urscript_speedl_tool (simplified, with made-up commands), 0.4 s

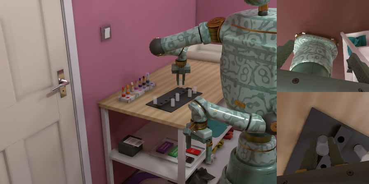R 231 741 1938, 0 100 8, 100 0 -1, 22. L 222 784 1222, 0 100 0, -55 0 84, 110. Base. Camera 801, -2 38 93, 100 4 0

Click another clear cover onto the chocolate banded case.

right: speedl(in_tool([0.055, -0.134, -0.140, 0.00, 0.10, 0.00]), a=5)
right: rq_move(254)
left: speedl(in_tool([0.000, 0.000, 0.000, 0.00, 0.00, 0.00]), a=5)
left: rq_move(0)
set_base([0.000, 0.000, 0.000])
